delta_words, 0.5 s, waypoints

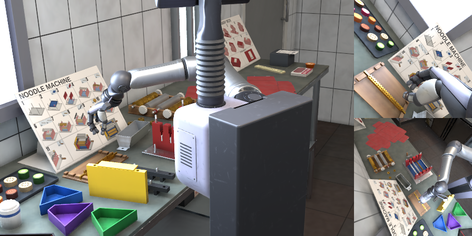R -276 581 1462, 0 100 0, -88 0 48, 14, tips 12 26 104, 20 52 105, 5 52 105, -8 34 55. Base. Camera 714, -1 35 94, 100 3 0

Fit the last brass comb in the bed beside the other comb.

R left 9 down 115 near 6 ccw 1 close 1t500500500i500499500m500499500r500500499 B500500500
